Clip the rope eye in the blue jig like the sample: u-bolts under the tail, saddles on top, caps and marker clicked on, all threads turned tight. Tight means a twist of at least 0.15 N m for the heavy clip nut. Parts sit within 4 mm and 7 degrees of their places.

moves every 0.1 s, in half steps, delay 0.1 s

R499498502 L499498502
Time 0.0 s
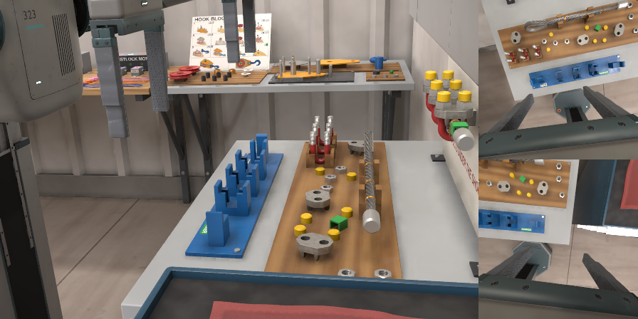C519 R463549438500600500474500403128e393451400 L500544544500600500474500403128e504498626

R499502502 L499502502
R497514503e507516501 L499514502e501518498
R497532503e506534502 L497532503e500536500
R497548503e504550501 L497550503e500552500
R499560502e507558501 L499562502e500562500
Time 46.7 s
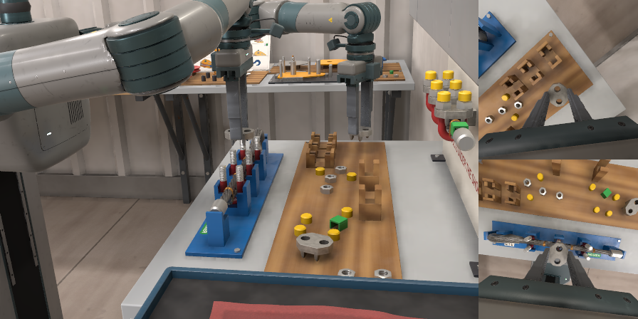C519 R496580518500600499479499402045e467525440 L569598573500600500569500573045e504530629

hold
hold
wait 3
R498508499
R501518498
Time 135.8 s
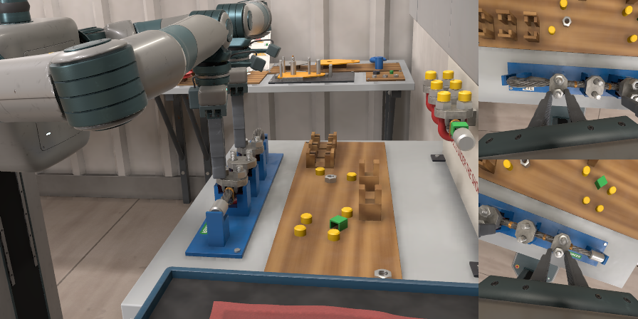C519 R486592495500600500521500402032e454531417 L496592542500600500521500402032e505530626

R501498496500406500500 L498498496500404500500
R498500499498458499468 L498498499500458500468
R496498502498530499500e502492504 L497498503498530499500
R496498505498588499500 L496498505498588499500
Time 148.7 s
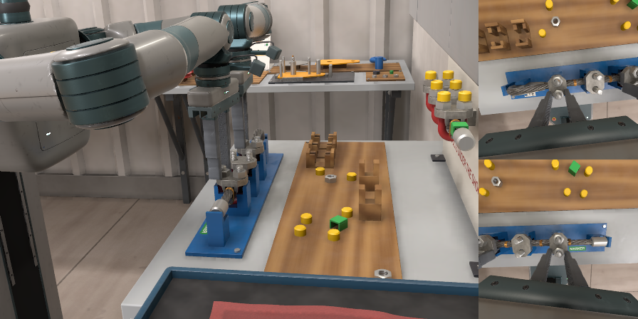C519 R486592496500600500469500405032e455530418 L497593543500600500489500401032e505532626

R497498497500456500500 L497500500500494500500
R499498502500498500468 L497500500500512500468
R499498502500540500500 L499500502500538500500
R499500504500570500500e500490503 L499498502500558500500e501506498
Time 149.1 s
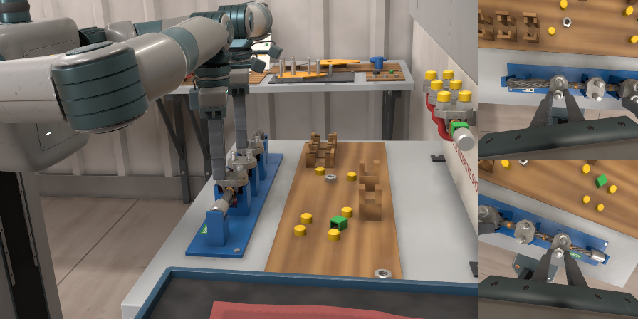C519 R486592496499600500496500400023e455531418 L497593542500600500497500400023e505532626

R499500504498584499500 L499498502500564500500
R502500504498588499500 L499498502500558500500
R502500504498588499500 L499498502498548499500
R502500504500588500500 L499498502498538499500
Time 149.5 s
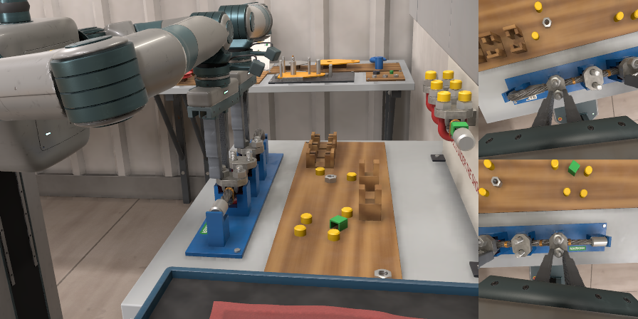C519 R486592497500600500450500413023e455529418 L497593543500600500464500407023e505533626

R503500503498588499500 L497498500500528500500
R502500501498574499500 L497498500501520498500
R500500500498546499500
hold
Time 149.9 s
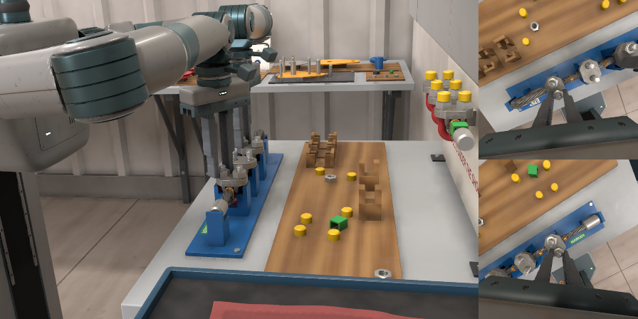C519 R486593497500600500416500445023e455528419 L497593543500600500451500413023e505534626

hold
hold
hold
R500500497500462500510e500502500 L497498500500504500500
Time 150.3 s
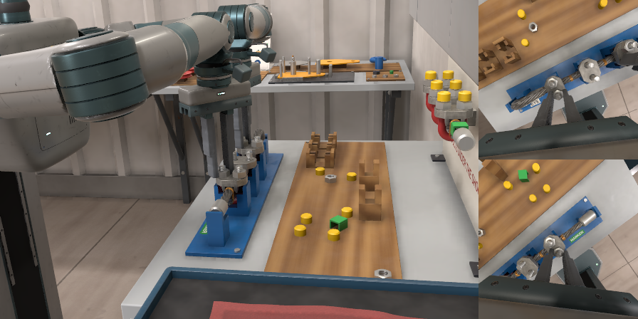C519 R486593497500600500414500449023e455528419 L497593543500600500450500413023e505534626

R498500496500424500509
R497498495500394500500
R497498495500386500500 L497498500500504500510
R499498494500384500500e500512497 L497496500500504500509
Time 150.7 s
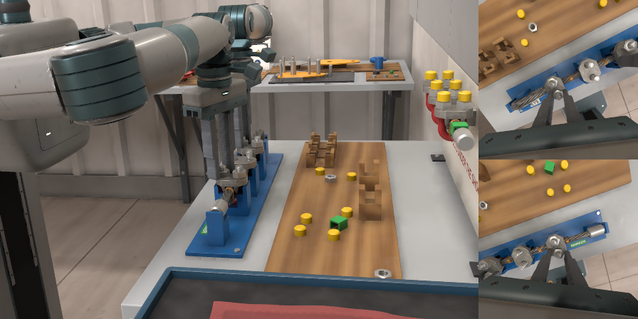C519 R486593496500600500450500413032e455529418 L497593543500600500450500414033e505534626

R501498496500390500500
R501498498498422499500 L499496502
R500498500498458499500 L499494502
L499482502
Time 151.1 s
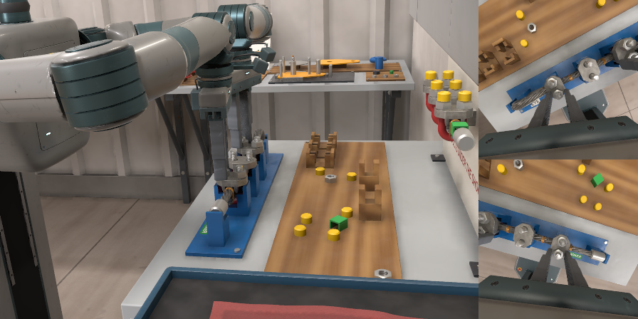C519 R487593496500600500499500400032e455531418 L497592543500600500449500414032e505534627

R497498500 L501468498500498500500
L521450494500494500500e498466493
L547440487500488500503e500466484
L584454476500472500500e503476477
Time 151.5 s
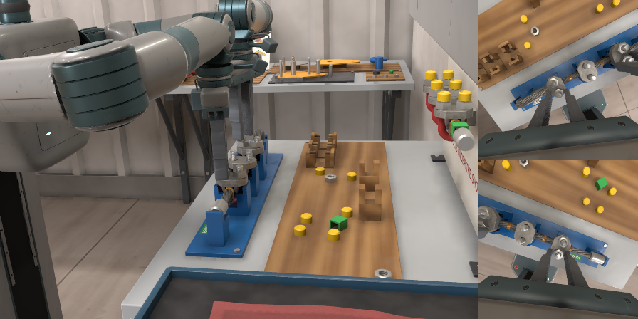C519 R487593496500600499500499400032e455531418 L500586542500600500451500413035e505529626

L616478468500458500503e508492465
L634504465500442500500
R500500500500504500468 L641520463500434497500
R497498500500526500500 L638536463500430497500
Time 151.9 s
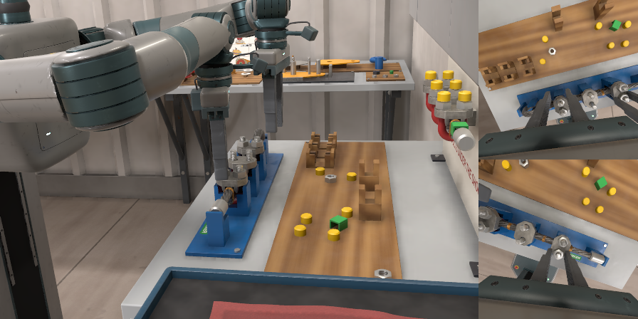C519 R487593496500600499500499400027e455531418 L521584536499600500479500402038e507528619

R497498500500550500500 L632552465500434497500
R497498500500564500500 L614570472500448497500
R497498500500562500500 L590582478500462497500
R497498500500552500500 L555580486
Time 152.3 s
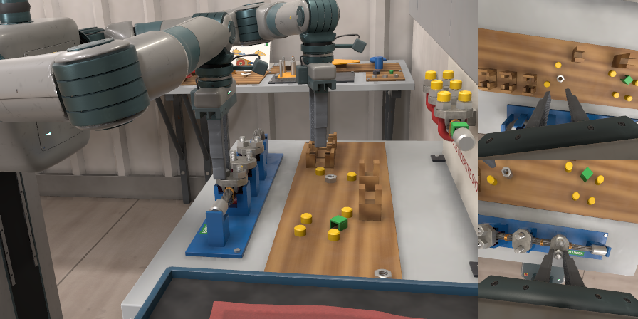C519 R487593496500600499470499405023e455530418 L542595530499600500512500401038e509534608

R499498502500542500500 L529566493500490497500
R497498500500532500500 L510544498
R497498500500524500500 L501526498
R497498500500516500500 L497512500500500497500
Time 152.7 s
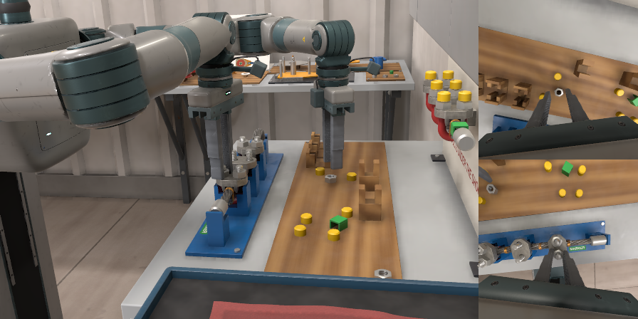C519 R487593496500600500454499411023e455530418 L545603529499600500516500401038e509539606

hold
hold
hold
R497496500500504500510 L500514500500492500500
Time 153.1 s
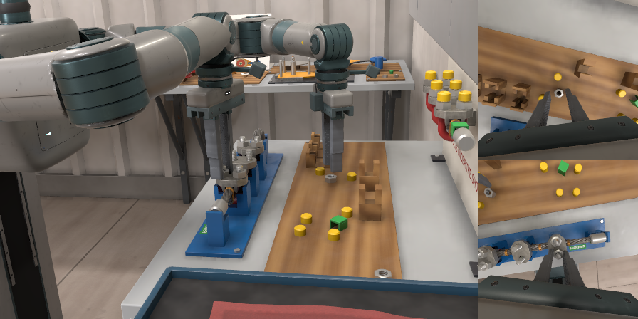C519 R487593496500600500450500413024e455530418 L545605530500600500516500401038e509539607

R497496500500504500508 L500530500500486500500
R497494500 L500538500
R499492502 L498532499
R499480502 L498520499
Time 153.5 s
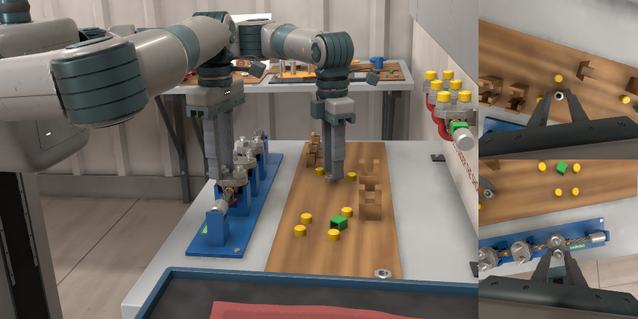C519 R487592496500600500449500414032e455529418 L546610529500600500522500403038e509543606

R503464497 L497508500500500500462
R519446477e489468494
R541440453500502500500
R569456422501504498500
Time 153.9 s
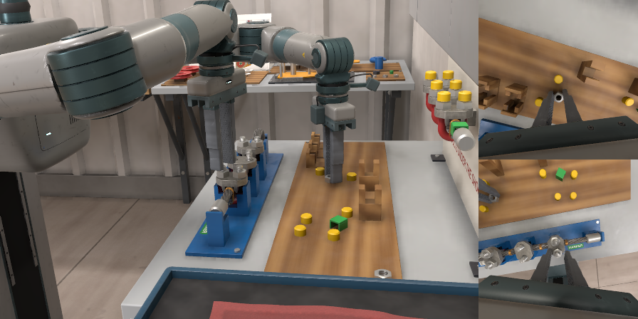C519 R490585493500600500449499414032e453525417 L546611529500600500522500403023e509543606

R588482399500506500503
R601504383498508499500
R604516379498510499506 L498494499
R604522379498512499500 L497480500
